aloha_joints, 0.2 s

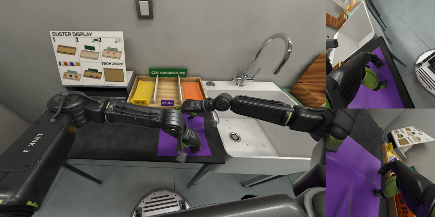R joints 75 64 -93 108 95 -26 -35, 484 -185 15, 27 12 -96, 39 89 22, 51, tips 15 13 125, 24 79 126, 7 80 125, -10 40 66, -21 39 60. L joints 85 3 -100 106 73 -54 14, 296 -143 12, 5 15 -99, 4 99 15, 50, tips 15 -15 124, 24 -80 125, 7 -80 126, -10 -40 66, -22 -39 59. Torso joints 398. Base. Head -8 47. Camera 100 -14 509, 68 -9 -73, -14 -99 0
[1.483, 0.057, -1.745, 1.852, 1.281, -0.947, 0.243, 0.52, 0.015, -0.015, 0.124, 0.024, -0.080, 0.125, 0.007, -0.080, 0.126, -0.010, -0.040, 0.066, -0.022, -0.039, 0.059, 1.306, 1.116, -1.627, 1.881, 1.651, -0.462, -0.611, 0.53, 0.015, 0.013, 0.125, 0.024, 0.079, 0.126, 0.007, 0.080, 0.125, -0.010, 0.040, 0.066, -0.021, 0.039, 0.060, 0.398, 0.000, 0.000, 0.000, -0.140, 0.819]

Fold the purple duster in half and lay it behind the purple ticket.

[1.483, 0.092, -1.751, 1.875, 1.285, -0.948, 0.227, 0.53, 0.015, -0.015, 0.125, 0.024, -0.081, 0.125, 0.007, -0.079, 0.126, -0.010, -0.040, 0.066, -0.021, -0.040, 0.059, 1.306, 1.085, -1.635, 1.878, 1.604, -0.451, -0.557, 0.43, 0.015, 0.014, 0.124, 0.024, 0.079, 0.125, 0.007, 0.080, 0.125, -0.010, 0.040, 0.066, -0.021, 0.039, 0.060, 0.398, 0.000, 0.000, 0.000, -0.140, 0.819]
